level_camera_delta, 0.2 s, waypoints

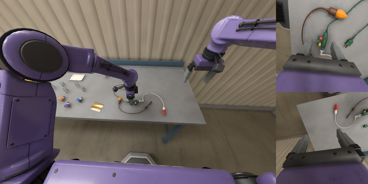R 291 323 342, 0 100 0, -100 0 5, 94. L -47 532 366, 0 100 0, -7 0 100, 62. Camera 593, 0 78 63, 100 0 0

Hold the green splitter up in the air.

R500500501 L500546500500500500494
